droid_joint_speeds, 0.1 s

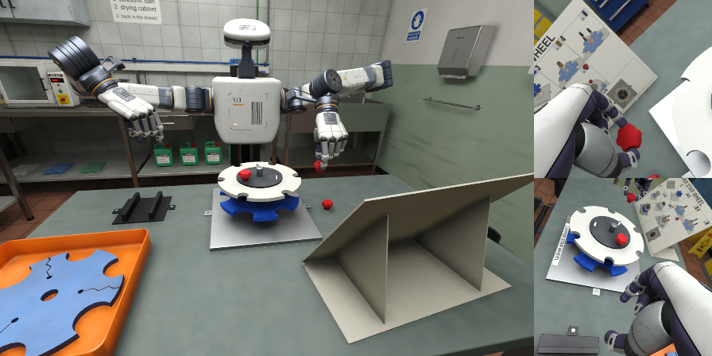R joints 106 65 -87 89 129 -86 -38, 495 -300 227, -16 6 -99, 33 94 0, 26, tips 15 19 124, 15 76 126, 6 43 74, -10 40 66, -22 39 60. L joints 120 47 -110 111 77 -65 63, 565 168 170, 0 0 -100, -100 10 0, 17, tips 15 -24 124, 15 -68 125, 7 -44 64, -10 -41 57, -22 -41 51. Torso joints 619. Base. Camera 1157 -86 420, -89 15 -44, 15 99 3

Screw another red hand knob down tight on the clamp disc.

[0.00, 0.00, 0.00, 0.00, 0.00, -0.01, 0.00, 0.73, 0.000, 0.000, 0.000, 0.000, 0.000, 0.000, 0.000, 0.000, 0.000, 0.000, 0.000, 0.000, 0.000, 0.000, 0.000, 0.21, -0.74, 0.07, 0.25, 0.07, -0.70, 1.59, 0.97, 0.000, 0.000, 0.000, 0.000, 0.000, 0.000, 0.000, 0.000, 0.000, 0.000, 0.000, 0.000, 0.000, 0.000, 0.000, -0.003, 0.000, 0.000, 0.00]
